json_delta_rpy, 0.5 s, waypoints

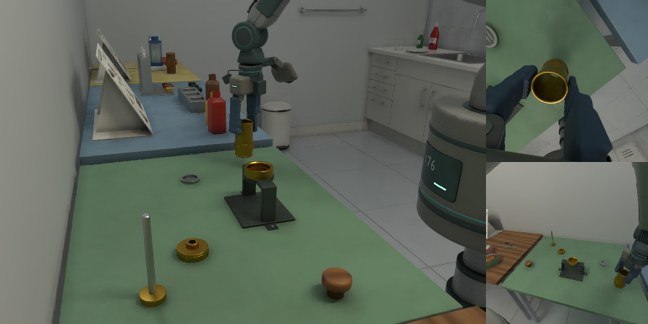R 538 -332 110, -2 -1 -100, -75 -66 2, 50. Base. Camera 639 797 443, -7 -93 -36, -100 7 0

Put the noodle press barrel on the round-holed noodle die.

{"arm": {"position": {"x": -0.1, "y": 176.0, "z": 85.4}, "rotation": {"roll": 0.1, "pitch": 0.1, "yaw": 21.5}, "grip": 0.42}}
